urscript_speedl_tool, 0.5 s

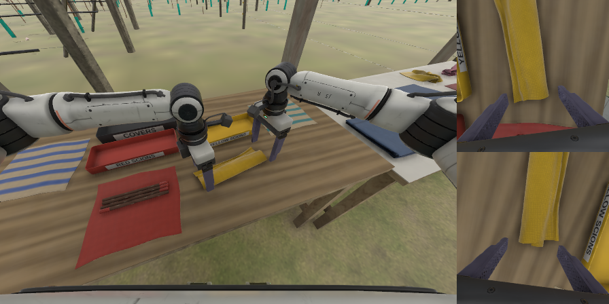R 132 423 391, 0 100 0, -48 0 88, 100. L -83 423 275, 0 100 0, 48 0 -88, 100. Base. Head 0 49. Camera 471, 0 75 66, 100 0 0

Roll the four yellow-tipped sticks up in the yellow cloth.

speedl(in_tool([0.000, 0.000, 0.060, 0.00, 0.00, 0.00]), a=5) # right
rq_move(57) # right
speedl(in_tool([0.009, -0.001, 0.060, 0.00, 0.00, 0.00]), a=5) # left
rq_move(55) # left
set_base([0.000, 0.000, 0.000])
set_head([0.00, 0.00])
